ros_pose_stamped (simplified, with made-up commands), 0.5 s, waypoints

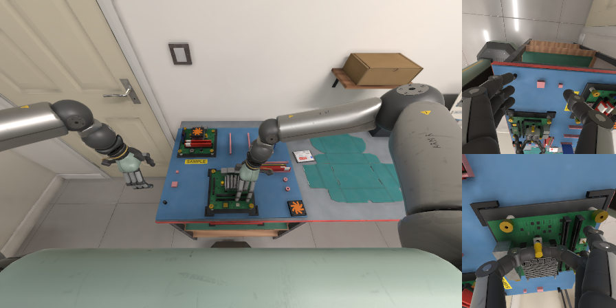R 425 -46 61, -5 23 -97, -100 -1 5, 7, tips 0 -14 129, 23 78 145, 0 11 130, -23 78 145. L 427 337 135, 0 -17 -98, 100 1 0, 82, tips 0 51 145, 23 -49 146, 0 -49 146, -23 -49 146. Base. Head 0 54. Camera 128 2 692, 58 0 -81, 0 -100 0
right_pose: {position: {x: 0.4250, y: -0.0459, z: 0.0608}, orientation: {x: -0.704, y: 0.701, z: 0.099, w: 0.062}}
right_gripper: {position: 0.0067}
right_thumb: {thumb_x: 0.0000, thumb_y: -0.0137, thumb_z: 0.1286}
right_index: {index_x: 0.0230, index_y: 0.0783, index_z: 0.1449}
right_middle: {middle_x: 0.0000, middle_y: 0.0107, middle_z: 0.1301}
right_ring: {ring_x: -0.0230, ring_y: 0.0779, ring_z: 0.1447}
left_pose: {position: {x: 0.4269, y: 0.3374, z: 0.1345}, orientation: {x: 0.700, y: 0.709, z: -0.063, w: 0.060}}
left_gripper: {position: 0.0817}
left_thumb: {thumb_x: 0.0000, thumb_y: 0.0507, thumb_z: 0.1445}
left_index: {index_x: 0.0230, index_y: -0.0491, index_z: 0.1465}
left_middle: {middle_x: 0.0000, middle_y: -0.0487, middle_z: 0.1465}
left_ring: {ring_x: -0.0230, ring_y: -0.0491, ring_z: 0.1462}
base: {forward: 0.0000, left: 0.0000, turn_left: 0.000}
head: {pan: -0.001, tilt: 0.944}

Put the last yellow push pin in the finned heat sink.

right_pose: {position: {x: 0.4235, y: -0.0465, z: 0.0476}, orientation: {x: -0.704, y: 0.701, z: 0.098, w: 0.063}}
right_gripper: {position: 0.0000}
right_thumb: {thumb_x: 0.0000, thumb_y: 0.0047, thumb_z: 0.1153}
right_index: {index_x: 0.0230, index_y: 0.0787, index_z: 0.1449}
right_middle: {middle_x: 0.0000, middle_y: -0.0156, middle_z: 0.1106}
right_ring: {ring_x: -0.0230, ring_y: 0.0780, ring_z: 0.1446}
left_pose: {position: {x: 0.4271, y: 0.3371, z: 0.1344}, orientation: {x: 0.700, y: 0.710, z: -0.057, w: 0.056}}
left_gripper: {position: 0.0825}
left_thumb: {thumb_x: 0.0000, thumb_y: 0.0511, thumb_z: 0.1445}
left_index: {index_x: 0.0230, index_y: -0.0502, index_z: 0.1464}
left_middle: {middle_x: 0.0000, middle_y: -0.0499, middle_z: 0.1464}
left_ring: {ring_x: -0.0230, ring_y: -0.0495, ring_z: 0.1462}
base: {forward: 0.0006, left: 0.0000, turn_left: 0.000}
